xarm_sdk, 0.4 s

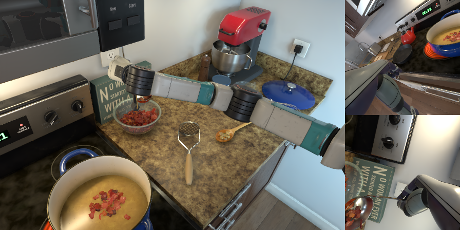R 666 -585 269, -18 -87 -45, 96 -25 10, 0, tips 15 43 121, 21 54 121, 5 47 122, -12 51 117, -27 48 106. L 499 147 235, 0 0 -100, -100 0 0, 93, tips 15 10 122, 21 -103 119, 4 -105 123, -13 -106 119, -28 -102 98. Camera 529 175 713, -4 -77 -63, -100 0 6
right.set_servo_cartesian([666.0, -585.2, 268.6, 167.9, 62.7, 64.5])
right.set_gripper_position(0)
right.move_thumb(14.7, 43.1, 121.4)
right.move_index(20.9, 53.6, 120.7)
right.move_middle(4.7, 47.4, 121.9)
right.move_ring(-12.2, 50.5, 117.4)
right.move_little(-27.1, 48.1, 105.6)
left.set_servo_cartesian([498.6, 146.8, 235.1, 179.9, 0.0, -89.9])
left.set_gripper_position(850)
left.move_thumb(15.0, 9.7, 122.0)
left.move_index(21.3, -103.4, 119.1)
left.move_middle(4.0, -104.9, 122.9)
left.move_ring(-12.6, -105.6, 119.4)
left.move_little(-28.4, -101.5, 98.4)

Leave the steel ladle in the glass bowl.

right.set_servo_cartesian([647.4, -646.8, 235.6, 164.0, 56.2, 49.7])
right.move_thumb(18.8, 74.9, 102.3)
right.move_index(19.6, 32.4, 110.6)
right.move_middle(5.0, 38.0, 116.5)
right.move_little(-27.0, 47.5, 105.7)
left.set_servo_cartesian([499.4, 146.9, 235.1, 179.9, 0.0, -89.9])
